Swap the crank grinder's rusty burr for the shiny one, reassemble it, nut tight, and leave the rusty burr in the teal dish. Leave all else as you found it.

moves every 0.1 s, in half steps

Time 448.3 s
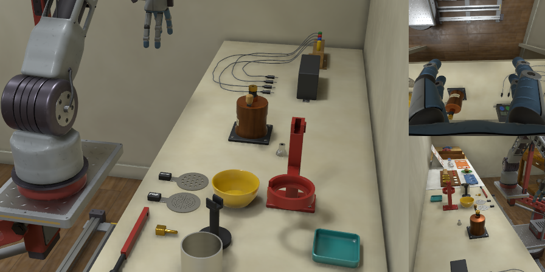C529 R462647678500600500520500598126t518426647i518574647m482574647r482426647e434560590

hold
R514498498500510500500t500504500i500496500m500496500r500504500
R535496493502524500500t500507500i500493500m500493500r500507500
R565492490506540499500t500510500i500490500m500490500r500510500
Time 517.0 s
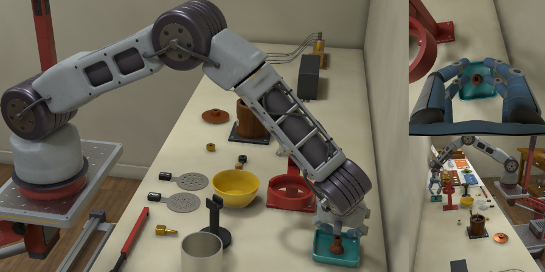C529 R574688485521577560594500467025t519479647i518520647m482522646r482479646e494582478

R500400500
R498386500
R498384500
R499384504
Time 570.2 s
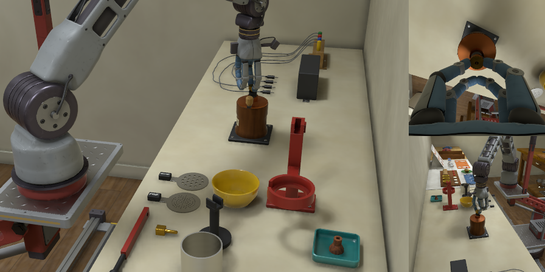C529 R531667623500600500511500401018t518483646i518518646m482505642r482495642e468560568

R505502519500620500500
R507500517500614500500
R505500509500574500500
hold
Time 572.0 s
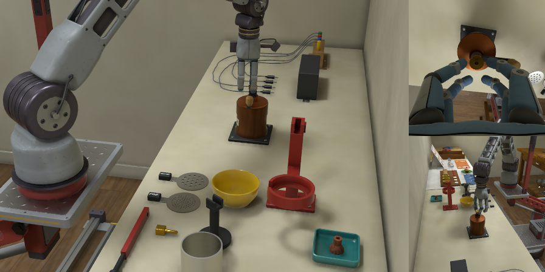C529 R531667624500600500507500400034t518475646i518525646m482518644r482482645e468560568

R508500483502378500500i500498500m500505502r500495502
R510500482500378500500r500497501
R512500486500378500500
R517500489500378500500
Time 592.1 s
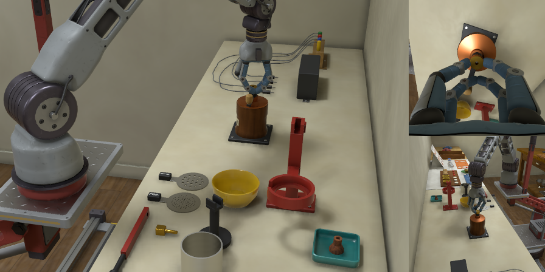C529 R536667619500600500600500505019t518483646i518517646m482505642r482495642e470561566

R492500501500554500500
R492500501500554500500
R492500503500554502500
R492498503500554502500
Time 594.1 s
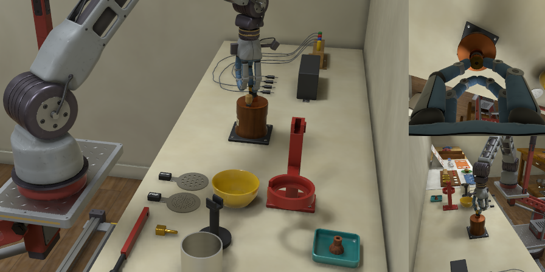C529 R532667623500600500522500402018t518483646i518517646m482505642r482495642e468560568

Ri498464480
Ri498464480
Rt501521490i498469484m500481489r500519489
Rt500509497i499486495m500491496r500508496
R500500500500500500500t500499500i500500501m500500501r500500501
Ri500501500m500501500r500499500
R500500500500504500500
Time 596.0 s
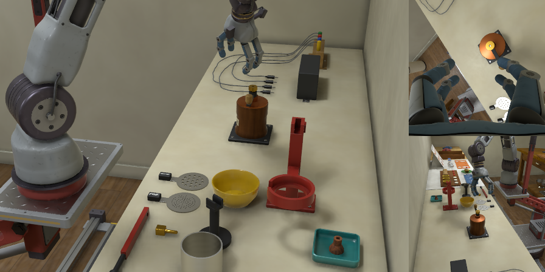C529 R524642615499591542572529438079t519452646i518547647m482546646r482454646e453540545

R471474468530456457500
R472478472523462454500
R475482480514468457500
R481486483509476464500
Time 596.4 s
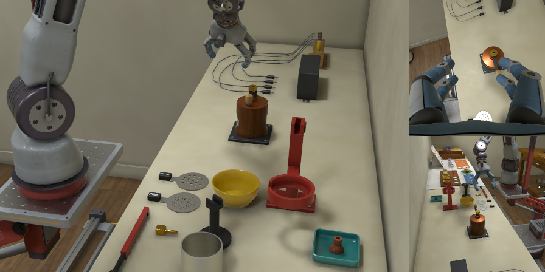C529 R518637609512580558593512464080t519452646i518548647m482547647r482453646e441534535

R488490490504484475500
R493494491502492484500
R497498496501496492500
hold
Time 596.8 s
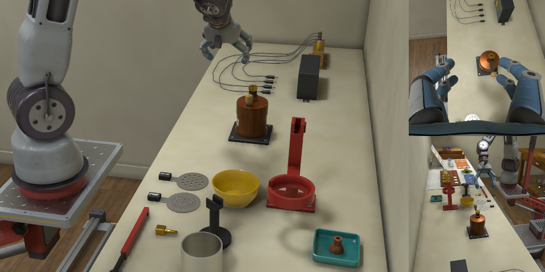C529 R517635608518577561596500472080t519452646i518548647m482547647r482453646e437532533

R500500502
hold
hold
hold
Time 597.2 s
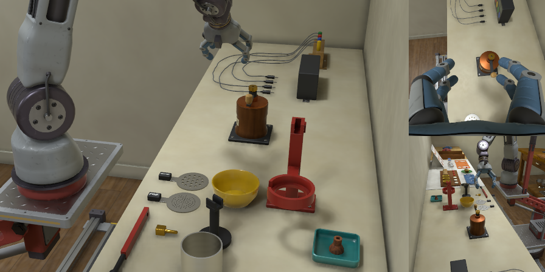C529 R517635608518577561596500472080t519452646i518548647m482547647r482453646e437532533

hold
hold
hold
hold
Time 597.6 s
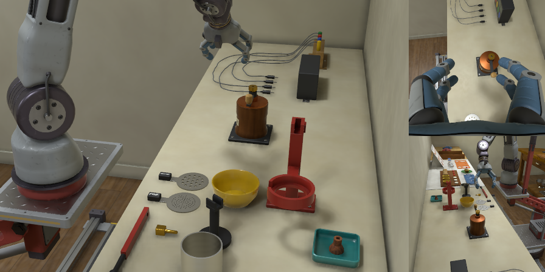C529 R517635608518577561596500472080t519452646i518548647m482547647r482453646e437532533

hold
hold
hold
hold
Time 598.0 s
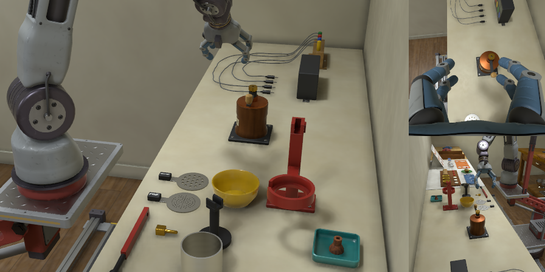C529 R517635608518577561596500472080t519452646i518548647m482547647r482453646e437532533

done
